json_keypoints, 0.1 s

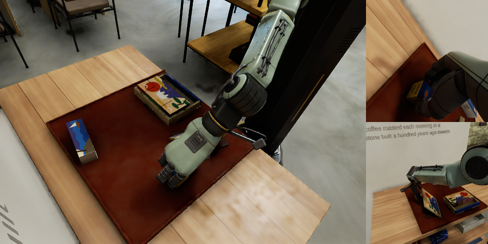R 542 395 51, 14 -24 -96, 87 49 0, 41, tips 19 24 149, 31 84 150, 8 84 150, -14 48 80. Base. Camera 667 674 591, -26 -61 -75, -96 28 10
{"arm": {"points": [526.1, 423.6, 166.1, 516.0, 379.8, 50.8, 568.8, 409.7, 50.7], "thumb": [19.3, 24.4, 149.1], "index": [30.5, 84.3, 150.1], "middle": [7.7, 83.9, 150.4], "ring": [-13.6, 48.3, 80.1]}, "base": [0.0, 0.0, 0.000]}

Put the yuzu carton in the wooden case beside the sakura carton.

{"arm": {"points": [526.1, 423.6, 165.8, 523.3, 383.8, 50.5, 561.5, 405.5, 50.5], "thumb": [20.3, 35.0, 147.1], "index": [30.1, 80.6, 149.2], "middle": [7.7, 79.8, 148.3], "ring": [-13.6, 48.3, 76.2]}, "base": [-0.2, 0.0, 0.000]}
